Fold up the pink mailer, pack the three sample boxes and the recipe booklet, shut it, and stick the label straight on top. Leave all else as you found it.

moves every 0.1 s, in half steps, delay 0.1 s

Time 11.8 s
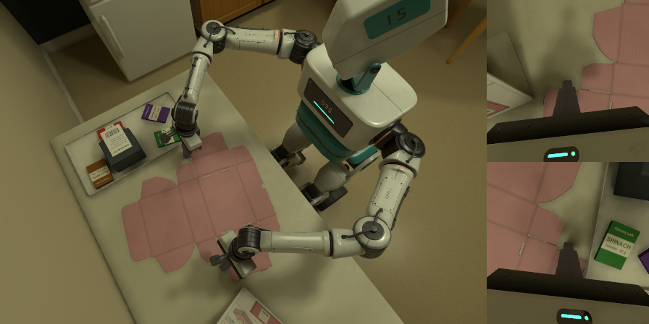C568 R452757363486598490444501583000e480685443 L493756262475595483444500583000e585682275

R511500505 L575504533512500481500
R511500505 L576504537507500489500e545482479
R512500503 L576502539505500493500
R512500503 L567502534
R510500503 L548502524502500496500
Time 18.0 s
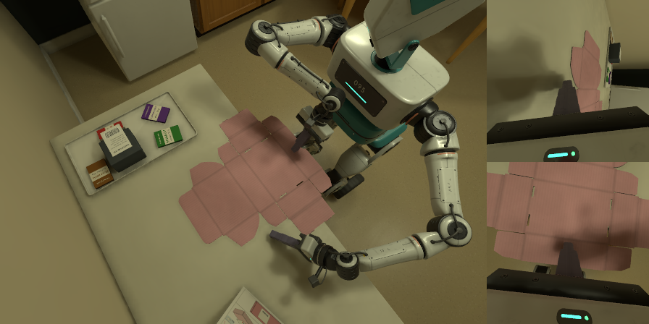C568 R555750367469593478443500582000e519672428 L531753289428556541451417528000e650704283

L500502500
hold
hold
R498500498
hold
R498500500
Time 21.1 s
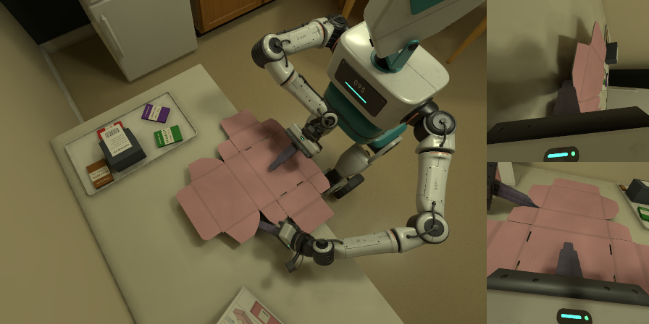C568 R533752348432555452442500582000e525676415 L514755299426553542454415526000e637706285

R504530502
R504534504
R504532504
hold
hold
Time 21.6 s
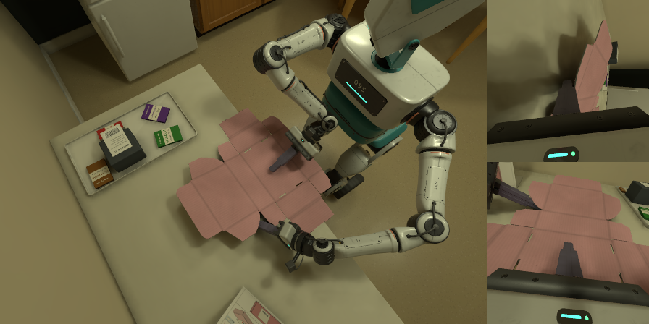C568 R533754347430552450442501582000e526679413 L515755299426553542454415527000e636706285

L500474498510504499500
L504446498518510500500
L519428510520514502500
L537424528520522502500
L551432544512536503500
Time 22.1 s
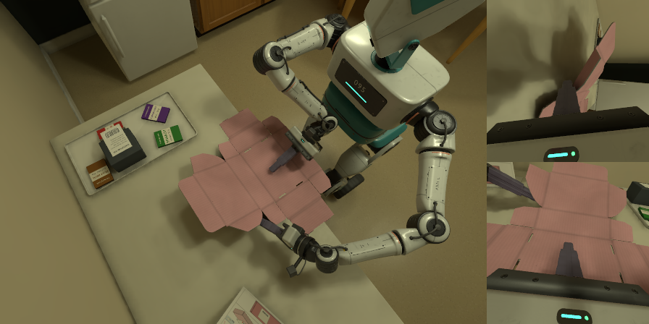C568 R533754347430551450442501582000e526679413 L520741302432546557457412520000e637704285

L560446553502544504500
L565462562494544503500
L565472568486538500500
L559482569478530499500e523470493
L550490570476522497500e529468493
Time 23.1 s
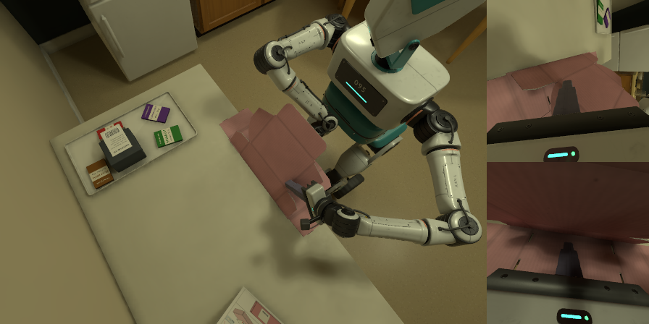C568 R533754347430551450442501582000e526678413 L546736330459568560462427557000e648692283

L444520480487512488500
L435526456495512487500
L446536448504508486500
L465544440510500487500
L481546435512492485500
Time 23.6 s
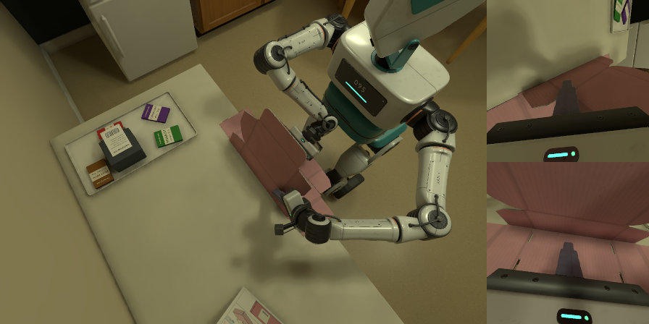C568 R533754347430551450442501582000e526678413 L532743319471573562458433561000e626694288

L502538432512482483500
L514528433510474485500
L521516438505470489500
L526506449501468490500
L529496477495474493500
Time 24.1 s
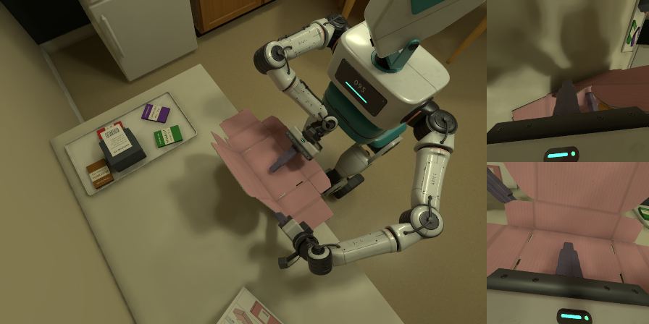C568 R533754347430551450442501582000e526678413 L537749303466572560438435543000e630697286

L532488506488486499500
L533488526482502502500
Re496508504 L532494540479516504500e533474494
L520498551479522504500
L508502555479524504500
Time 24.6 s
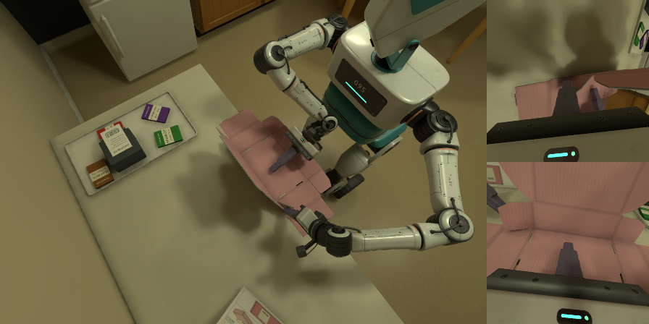C568 R533754347430551450442501582000e526678413 L545747311466581548441442556000e642691283

L499508558482522502500
L499512560484518500500
L496514556488512499500
L485514547490506499500
L466518534491504495500
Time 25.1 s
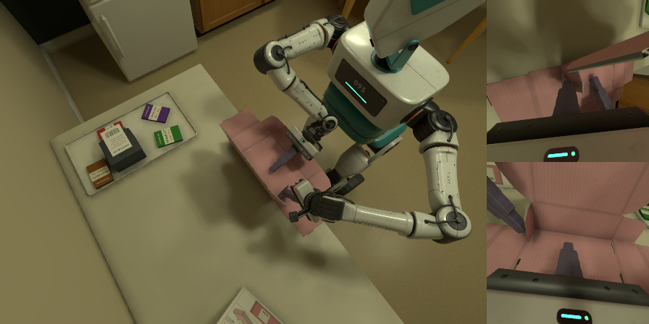C568 R533754347430551450442501582000e526678413 L544749326472587540450451572000e636688285

L451518521491502493500
L450516510493500495500
L465508506496500498500
L509490507504500502500
L553470512509500507500e565492477
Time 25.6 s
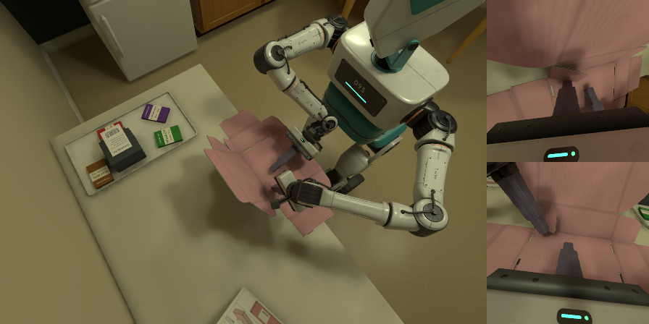C568 R533754347430551450442501582000e526678413 L537751330476590536449456574000e626687288

L580456505517500512500e606492470
L581456497521500512500e614506475
L551472496513500508500
L516492498
hold
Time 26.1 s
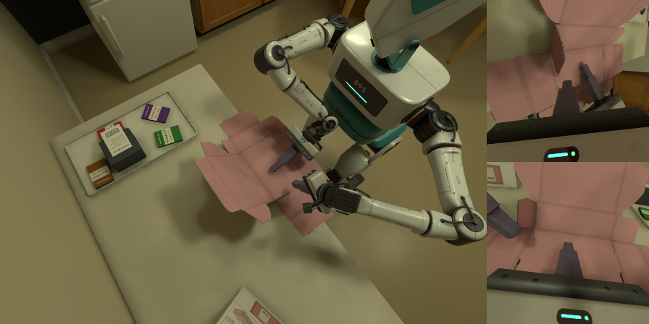C568 R533754347430551450442501582000e526678413 L552742331468583545453444569000e647687283

L498502498502500498500
hold
hold
L498502500
Le496516500
Le498536498
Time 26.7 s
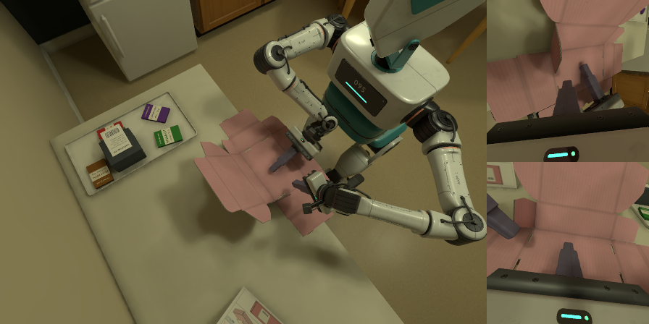C568 R533754347430551450442501582000e526678413 L552742331468583546453444568000e647688283

Le494546497
Re496508504 Le494548501
Le492552503
Le489548505
Le489548507
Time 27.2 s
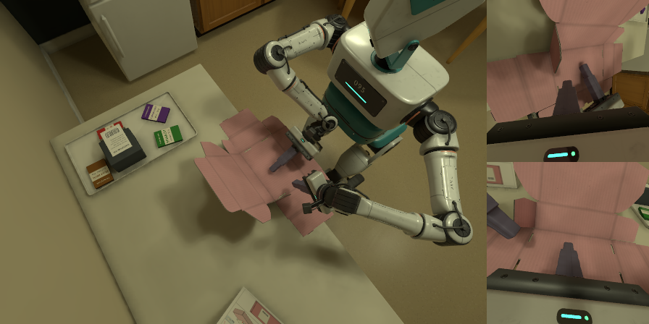C568 R533754347430551450442501582000e526678413 L552742331468583546453444568000e645702283

Le489550509
Le487550511
Le484554514
Le482552516
Le480552520
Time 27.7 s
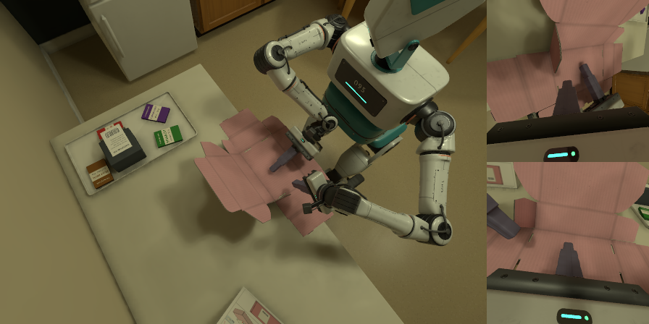C568 R533754347430551450442501582000e526678413 L552742331468583546453444568000e641716287

Le477554524
Le475554527
Le470552531
Le468552535
R499520506 L512504501506500505500
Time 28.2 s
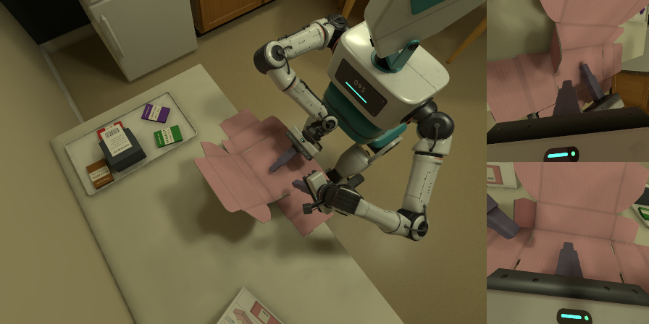C568 R533754347430551450442501582000e526678413 L552742331468583546453444568000e634731294

R496502504507502493500 L543504509521496512500
R496494502508500481500 L569502516532494520500
R498498500511494457500 L576502523535494524500
R504506504513488437500e443480614 L571506532536492522500
R507508505514484431500 L559514545540488517500
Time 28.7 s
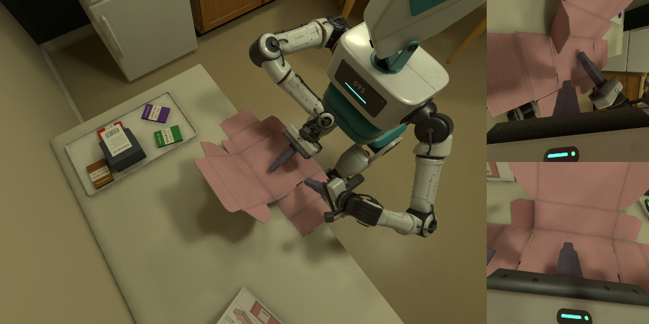C568 R532754348445569453441508581000e518674429 L567743335453564561461423550000e664742300

R511506505512484431500 L552520554545486511500e619536572
R511504505512484429500 L550524558547486509500e611536589
R511502507512484429500 L550526560545486511500e596542616
R509498505510486431500 L550528558545484511500e578546642
R509498505508488445500 L539538549542486507500e559534636
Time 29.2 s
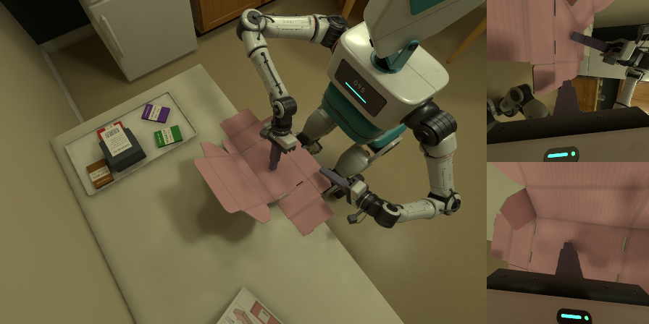C568 R535755350507591460445537575000e510682449 L581748350437528573468406508000e693754329

R508504503503492470500 L518558534536490502500
R506512501 L502572520530494499500
R504516502 L491568509524496499500
R504520502 L476550497516498498500
R504526504 L456524481508498497500
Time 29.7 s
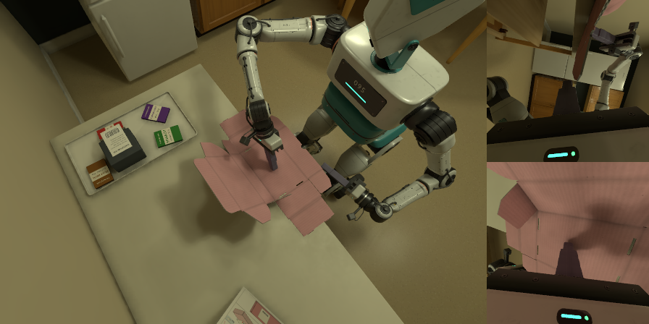C568 R536755350526589462450546573000e509687450 L583763356430504572471407477000e693759347

R506528505 L451498474498500500500
R506528505 L468474482487500507500
L488458497481500508500
L503454508477502505500
L507456509472504499500
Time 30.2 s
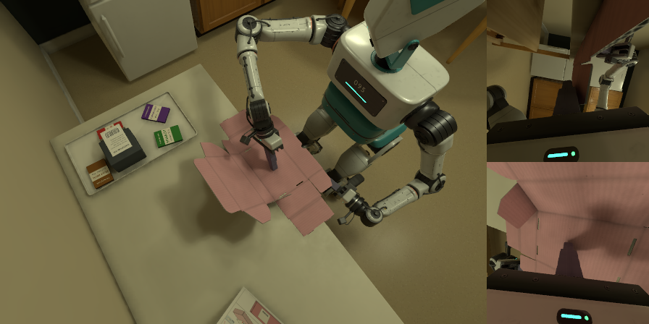C568 R536756350526588461450547573000e509687450 L575759353430507571475404485000e688760340

L500458500462504494500
L489458493453508489500
L479460488445510484500
L472466483448510480500e420454376
L468474482456510479500e392462401
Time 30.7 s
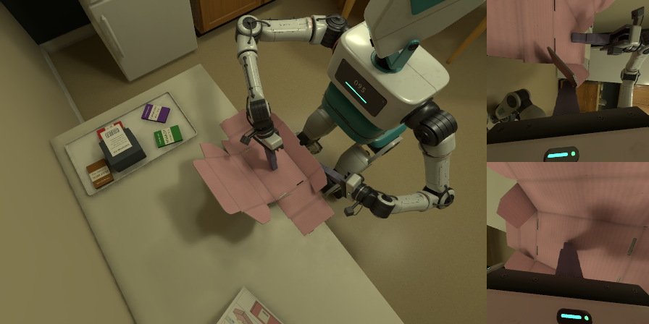C568 R536756350526589461450547573000e509687450 L574749351438544565465411527000e679751314

L464476482465510476500e379462418
L457478485468512476500e365458434
L447482490470516478500
L442488493474518481500
L442498493478516483500
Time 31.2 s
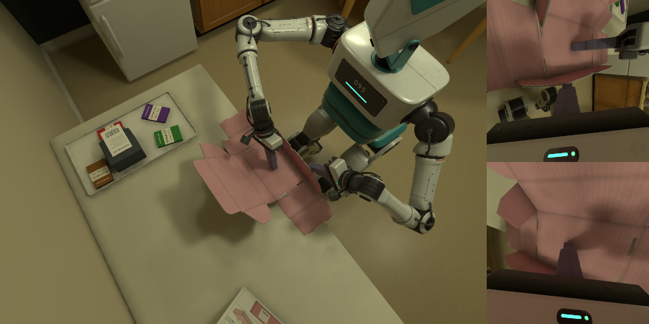C568 R536756350526588461450547573000e509687450 L563743348460575552453434559000e643739298

L447512486479510486500e421452489
L452528482481504490500e449460492
L466528484487500492500
L483516494
hold
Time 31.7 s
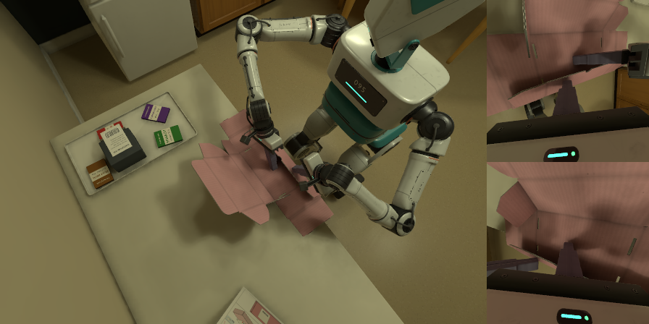C568 R536756350526589461450547573000e509687450 L553746346473587542451450571000e629730296

hold
hold
L526496499504498504500
L559486499509496507500
L576498489511490507500
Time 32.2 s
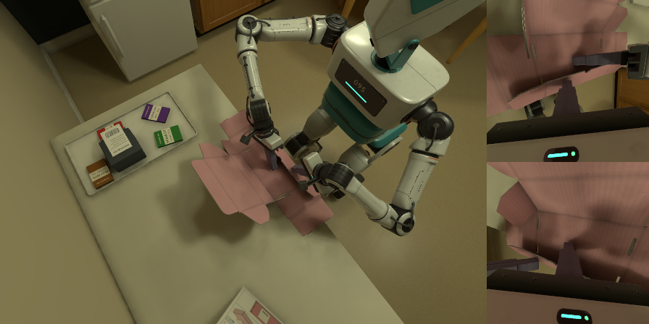C568 R536756350526588461450547573000e509687450 L557744346470585543452447570000e636732295

L575514480513484508500
L573524474515488508500
L570526468515494508500
L563522457511502507500e623486514
L550516449507510505500e585482512
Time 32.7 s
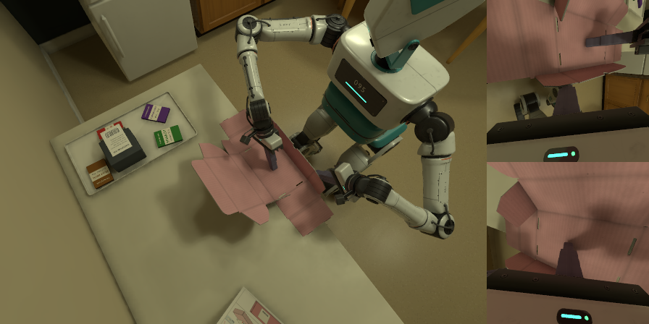C568 R536756350526588461450547573000e509687450 L577748340459576549451436558000e673732295

L518504452502514500500
L484492460496514496500
L457488475493510493500
L445492486489504491500
L442496499485500490500
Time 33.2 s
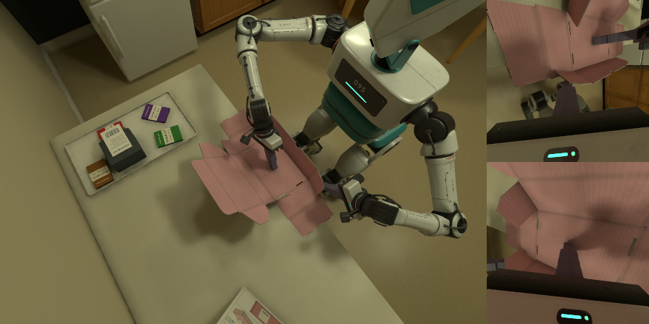C568 R536756350526588461450547573000e509687450 L576747330465578552456437564000e662731292

L440502511485498490500
L440508517489500493500
L441512519491500495500
L449514524493498495500
L460514530493498495500
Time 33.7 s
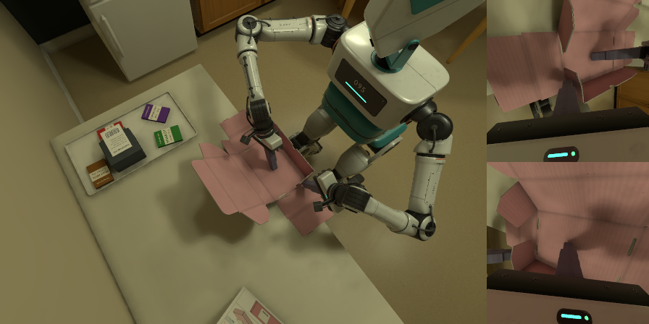C568 R536756350526588461450547573000e509687450 L560748333472586543451449571000e640730293

L479516542491500495500
L498518550491500495500e476490501
L507514547493500495500e486488496
L505506531
L485488492504500502500
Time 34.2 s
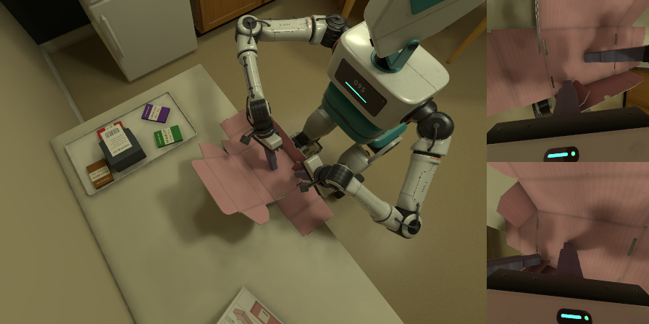C568 R536756350526588461450547573000e509687450 L557752345476590535449457575000e632729294

L465470452511500507500
L462458425517500510500
L469456420521500512500
L482472448513500510500
hold
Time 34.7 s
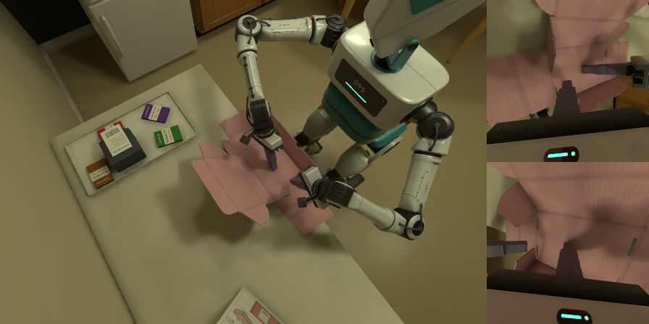C568 R536756350526588461450547573000e509687450 L550742330469583547453444568000e635725292

L498502498
hold
hold
hold
L498504498
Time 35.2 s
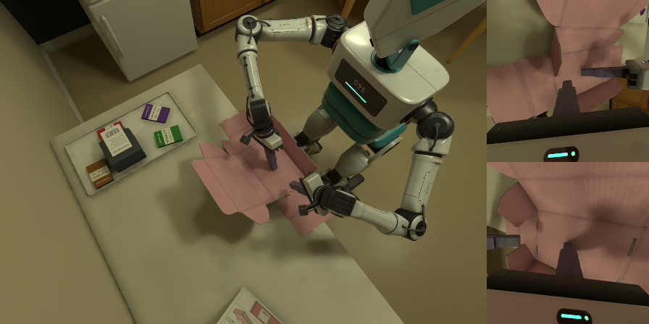C568 R536756350526588461450547573000e509687450 L550742330469583547453444568000e635725292

hold
hold
L498502498
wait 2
L527494461506494503500
L555488424511486507500
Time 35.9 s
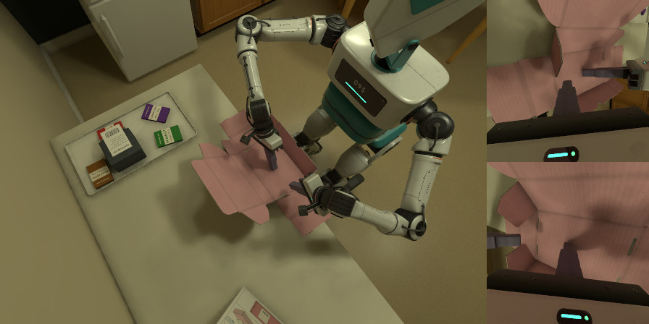C568 R536756350526588461450547573000e509687450 L550742329468582547453443568000e638725291

L576498418515478506500
L585516429518476502500
L592528438522472499500e642492510
L593532442523470497500e645466517
L576530454519476496500e617450515
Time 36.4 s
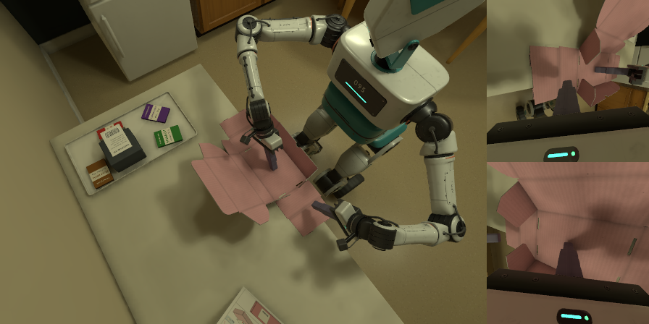C568 R536756350526588461450547573000e509687450 L576746307453572551440431542000e676722291

L556524468514484498500
L545522473512486497500
L543524475510486497500e548474518
L530544483504496502500e532512522
L514566498495508507500e514534520
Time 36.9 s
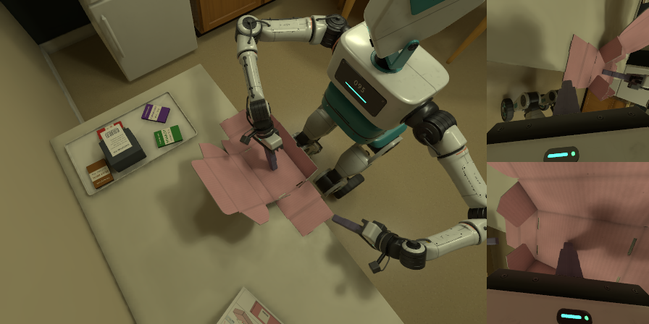C568 R536756350526588461450547573000e509687450 L588751300446567551436428527000e693714296

L494560517489514511500
L478538536487516511500
L476498534489514509500
L481460522491512509500
L482436520493508507500
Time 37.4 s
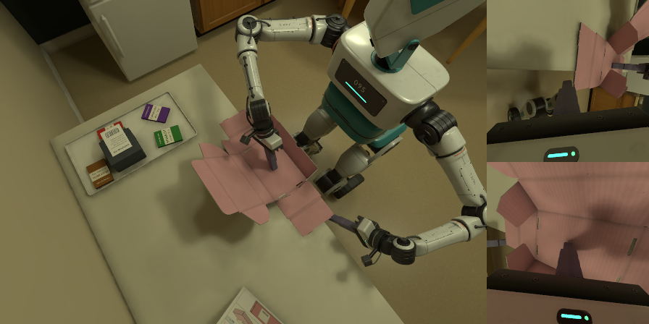C568 R536756350526588461450547573000e509687450 L585759306446567551447426541000e691719297

L474428519496506504500
L461428522498504502500
L450436529500504500500
L437460537500508500500
L424484546498512498500
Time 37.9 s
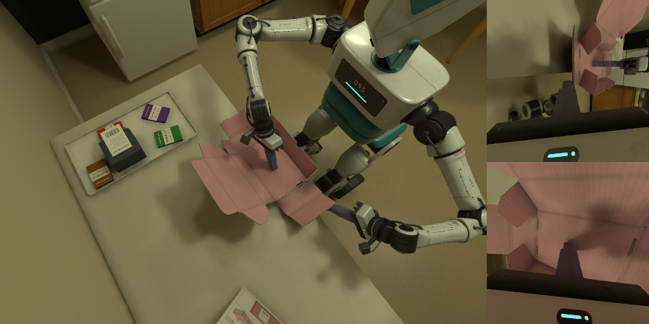C568 R536756350526588461450547573000e509687450 L575741313448568552452426547000e677720291

L422498551496516498500
L426504552494516497500
L436512553493516495500
L444520550491516493500
L464516530493510495500
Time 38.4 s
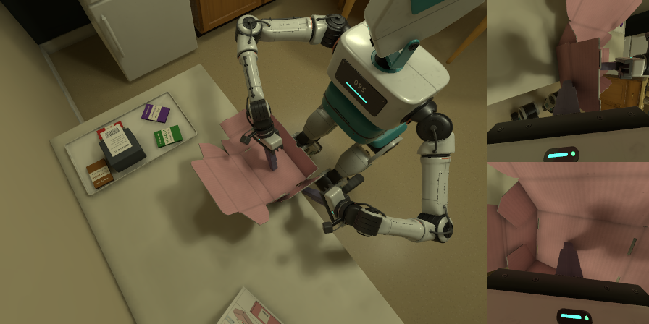C568 R536756350526588461450547573000e509687450 L557741327460573556457431558000e648727290

L485508510
hold
hold
L535514476
L573520462
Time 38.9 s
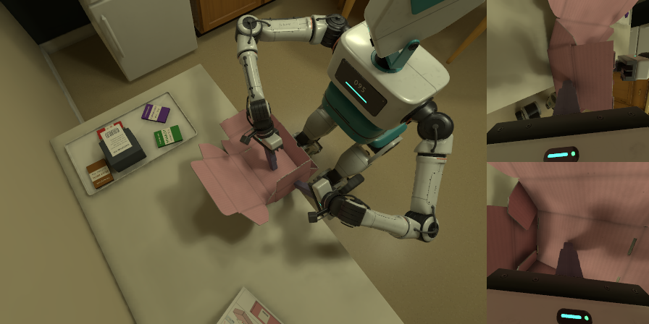C568 R536756350526588461450547573000e509687450 L554742330463574555458433561000e649727290

L589510482496492498500
L589494514493486493500
L588482536491484491500
L581476547489484491500
L539470545489492489500
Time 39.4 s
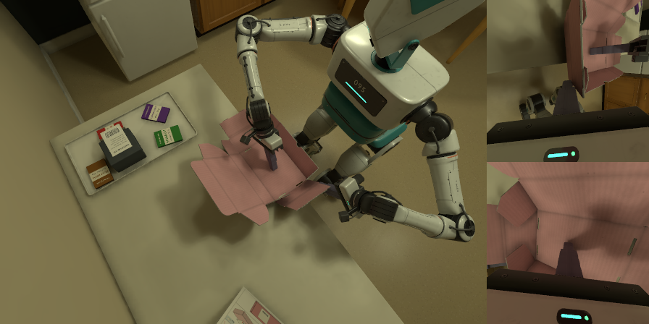C568 R536756350526588461450547573000e509687450 L578742332460579546448439560000e675717289

L494464536489500487500
L470458531487504486500
L462460530485506486500
L433470525487510488500e359472500
R506522505 L403484521489516491500e366452509
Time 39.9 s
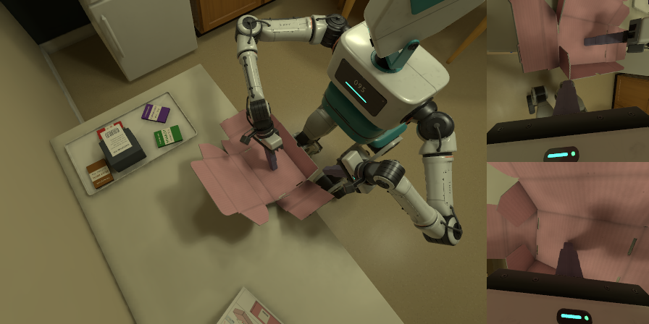C568 R536756350526588461450547573000e509687450 L575731342470589535443454568000e643715286

R499500508 L392500516489514491500e381452519
R492476515 L392516514489510493500e394468530
R474464533 L398542513489506495500
R458464554498500500500 L408564512490502497500
R443474572496500498500 L428576514494500497500
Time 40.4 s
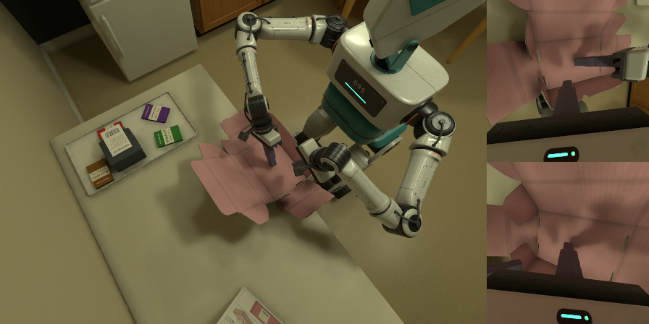C568 R532750356526589462450546573000e509685458 L547736346482594528446467578000e615708295

R438482582496500496500 L449578520496500500500
R432486583496500496500e509506582 L469576523496500502500
R429490578496500498500e512506572 L484568520
R418496567494500497500e512516558 L494554513
R409504556494500495500e508518535 L501540506
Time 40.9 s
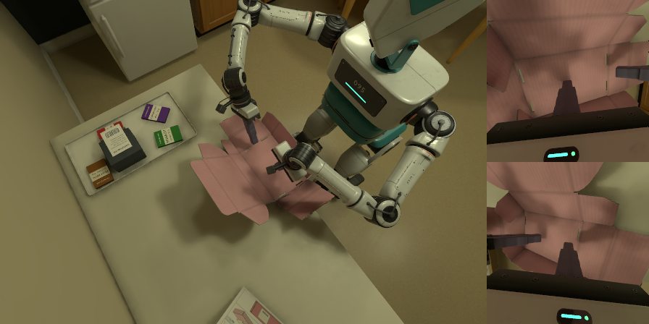C568 R513746377528586458452551571000e511688480 L537755351484596524446471579000e610715300

R406508544495502493500e503514512 L502526502
R408512528497506492500
R415520502501514488500
R422524481506522485500
R425528469508528483500
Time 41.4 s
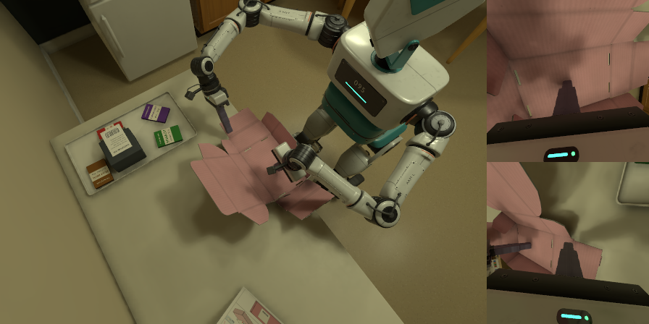C568 R489749384533582453462557573000e510693474 L537756351482595524446470579000e610716299

R429526468508526485500
R456516479505516491500 L502524502500500496500
R485508490
R496502498
hold
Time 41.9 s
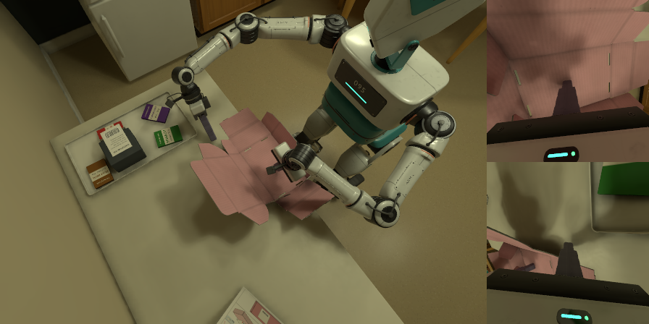C568 R477753379534581452479557580000e508695463 L537756351483596524446471579000e610716300

hold
hold
hold
R496504498
hold
hold
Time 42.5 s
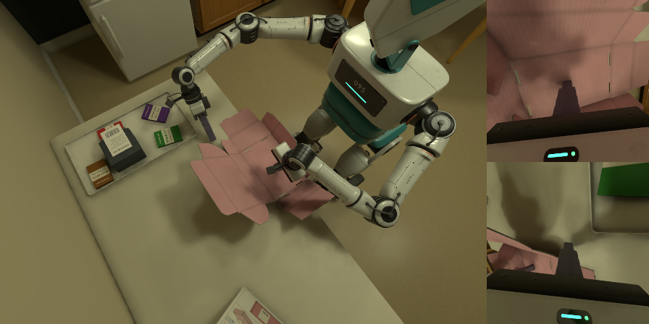C568 R477753379534581452479556580000e508695463 L537756351483596524446470579000e610716300

hold
R527500477498504496500e501496510
R553498458495508491500e500494518
R557484476493506491500e504496537
R552472504493502493500e504496551
R553474516496492504500e508486551
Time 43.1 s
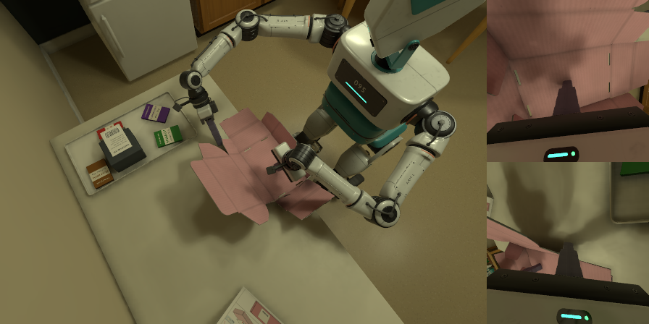C568 R487750374535577448485560578000e509694471 L537756351483596524446470579000e610715300

R557484515500482516500e506482537
R556494500504476521500
R556498486503476523500
R557504480504478519500
R557508478506482515500
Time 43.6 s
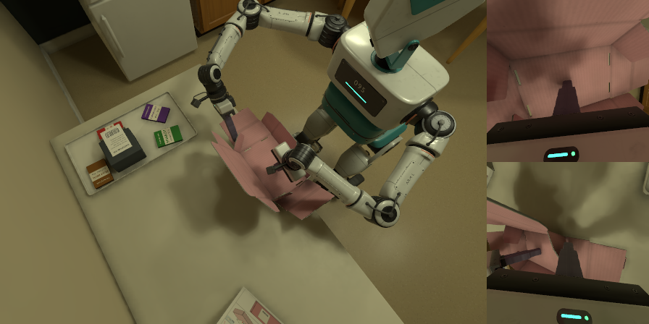C568 R503747375530583454462555574000e510689475 L537756351483596524446470579000e610716300

R551512474507486511500
R542516469505492509500
R523520458507496507500
R504520448509498507500e496486433
R492516449507500505500
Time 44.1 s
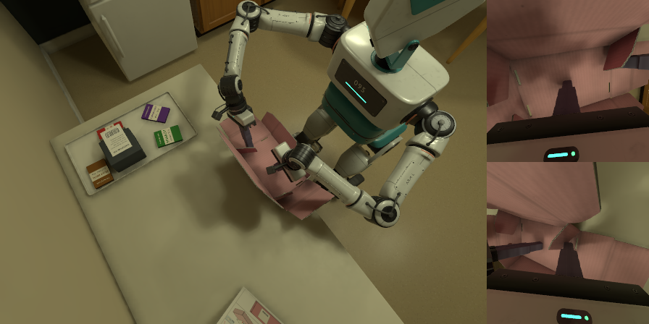C568 R513750366525589462450545574000e509687463 L537756351483596524446471579000e610716300

R494508463
R512490503496500498500
R527468543491500495500
R526454569485500490500
R523450579481500486500
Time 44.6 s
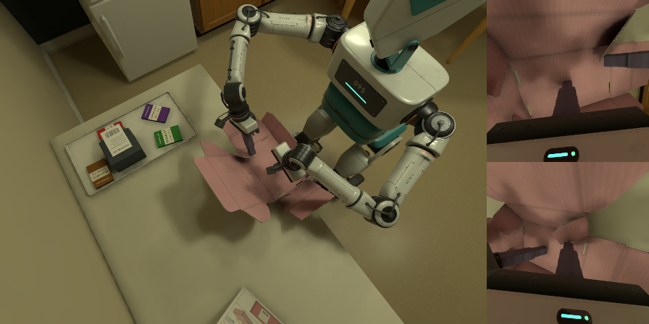C568 R517747366526588460450547573000e509686471 L537756351483596524446470579000e610716300

R518452593487500488500
R514462604493498493500e536500607
R518480607e545500604
R522502605498500496500
R529530596
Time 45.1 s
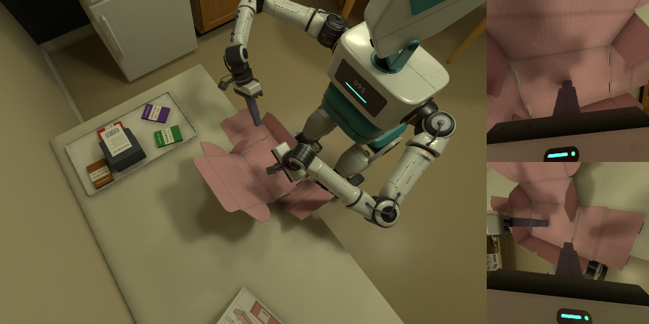C568 R522737393531582452454557568000e520688501 L537756351483596524446470579000e610716300

R534550588500498498500
R537556579500498498500
R537552561498498496500
R533534508496498496500
R525512459494500495500
